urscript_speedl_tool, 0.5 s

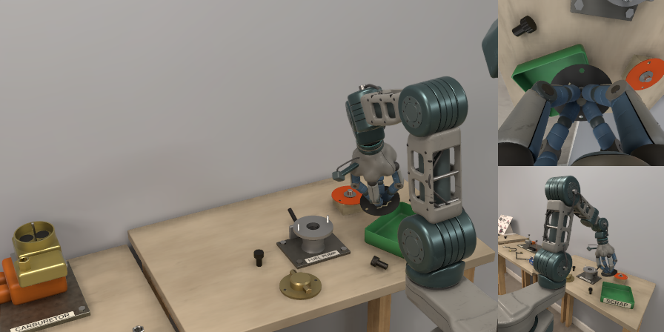R 267 1008 1674, 18 95 26, 21 -30 93, 12, tips 0 -14 159, 15 0 158, 0 16 158, -16 0 157. Base. Camera 1142, -2 48 88, 100 4 0

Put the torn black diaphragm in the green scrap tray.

speedl(in_tool([-0.121, 0.016, 0.122, -0.35, -0.13, -0.11]), a=5)
rq_move(255)
set_thumb([0.000, 0.000, 0.000])
set_index([0.000, 0.000, 0.000])
set_middle([0.000, 0.000, 0.000])
set_ring([0.000, 0.000, 0.000])
set_base([0.000, 0.000, 0.000])
